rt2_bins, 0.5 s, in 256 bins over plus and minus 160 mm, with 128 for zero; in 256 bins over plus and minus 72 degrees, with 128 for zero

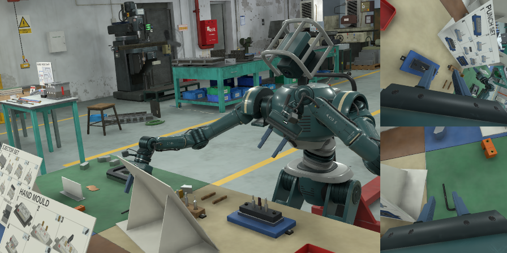R 635 -425 77, 57 6 -82, 9 -100 0, 41. L 459 139 297, 44 -39 -81, 26 -80 53, 44. Base. Camera 1513 945 703, -65 -72 -23, -73 68 -9

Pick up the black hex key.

0 136 128 113 128 129 126 159 129 133 122 134 120 129 162 128 128 128
